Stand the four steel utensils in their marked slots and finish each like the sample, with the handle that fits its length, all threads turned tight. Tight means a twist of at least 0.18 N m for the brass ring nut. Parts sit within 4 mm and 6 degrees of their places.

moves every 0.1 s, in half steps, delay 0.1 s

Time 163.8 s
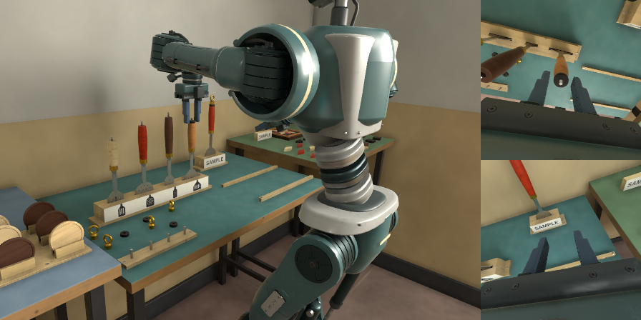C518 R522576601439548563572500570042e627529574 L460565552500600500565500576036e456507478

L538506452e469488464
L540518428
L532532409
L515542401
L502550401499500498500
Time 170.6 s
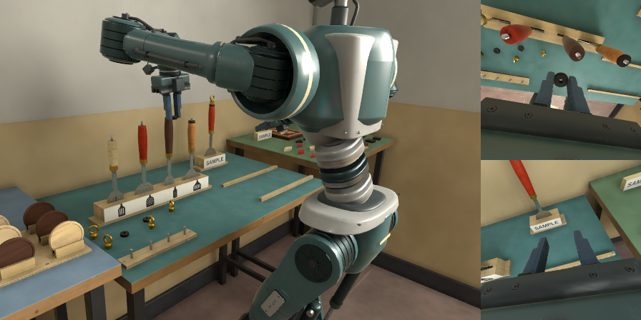C518 R522576601439548563572500570042e627529574 L449555525506600506565492575023e439501448

L489482520
L496494506
hold
hold
L498502501
L495502504
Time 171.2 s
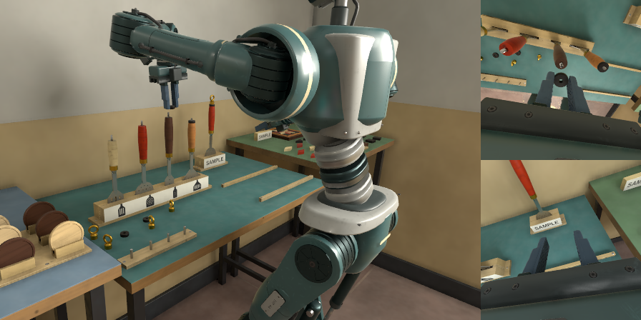C518 R522576601439548563572500570042e627529574 L447550531506600507565491575023e441498452

L492504508
L492504508
L492506508
L492506506
L494508505
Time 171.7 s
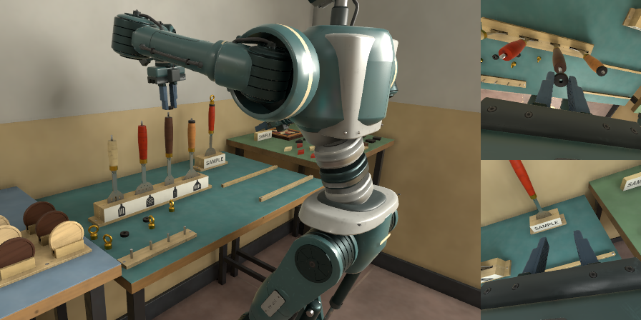C518 R522576601439548563572500570042e627529574 L445551533507600507565491575023e442499454

L495510504
L497512503
L498510501
L500510500
L499510498
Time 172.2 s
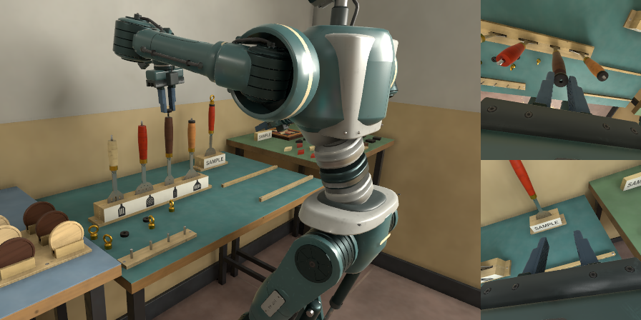C518 R522576601439548563572500570042e627529574 L444554534506600507565491575023e442501455

L497512497
L497512499
L500510500498500501500
L503508501494500507500
L503506503490500511500
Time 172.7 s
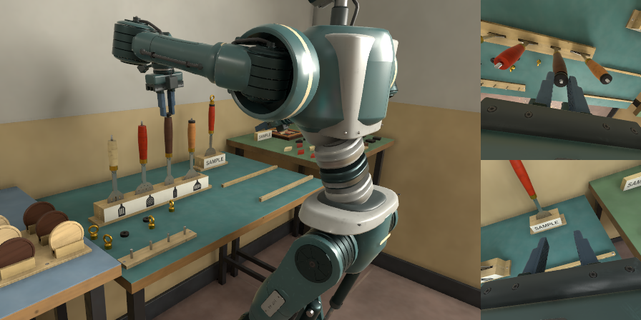C518 R522576601439548563572500570042e627529574 L443556533506600506565491575023e441502455

L503504503491500509500
L500502500
hold
L498498501500500500500
hold
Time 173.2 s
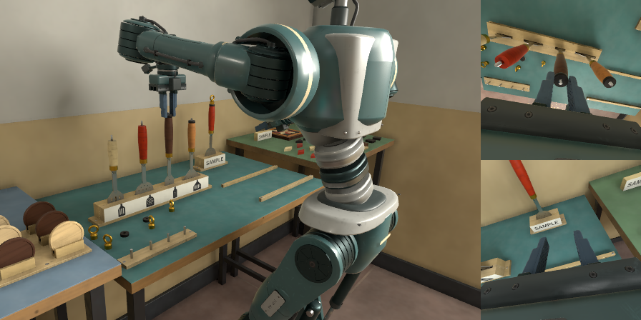C518 R522576601439548563572500570042e627529574 L444558533501600500565499576023e443501458

L500500500500500500513
hold
hold
hold
L502500499
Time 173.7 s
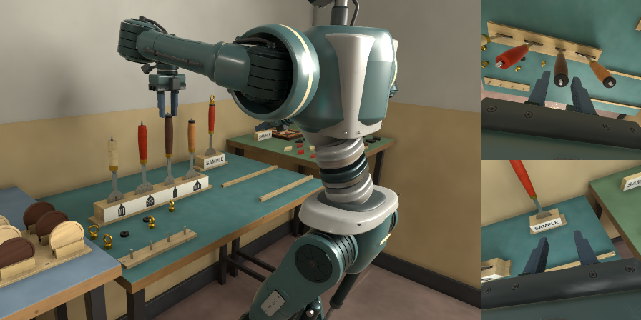C518 R522576601439548563572500570042e627529574 L443557534501600500565499576036e443501458

L516502486
L535502469e489490474
L544516447500502500500e481492452
L544536428500506500500e475502439
L533556417499508498500
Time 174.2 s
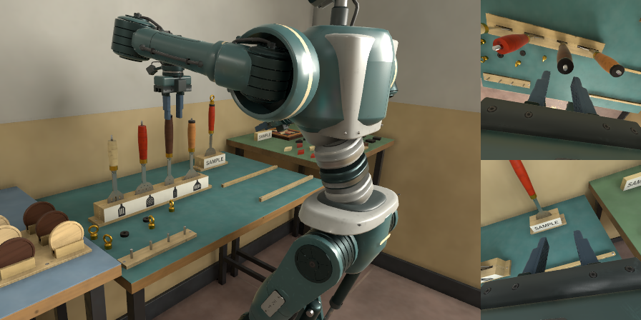C518 R522577601439548563572500570042e627529574 L450559527500600501566499575036e441500453

L520566417499510498500
L507572418497510499500
L498574418498510501500
L489576422500510500500
L482578425500510500500
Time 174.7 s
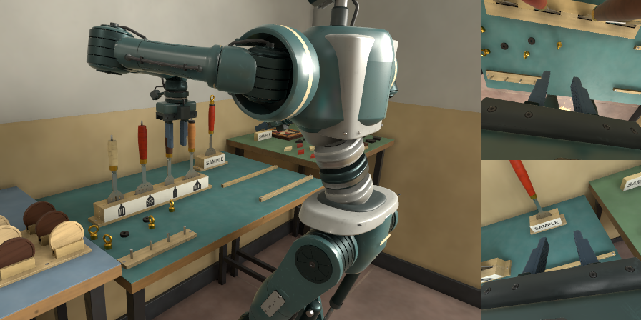C518 R522576601439548563572500570042e627529574 L455577505500600500572500569036e435507434

L474582431500510500500e496532443
L469584439500510500500e500530452
L458586455500510500500e502532464
L448588471500510500500e502534486
L442586497498510501500
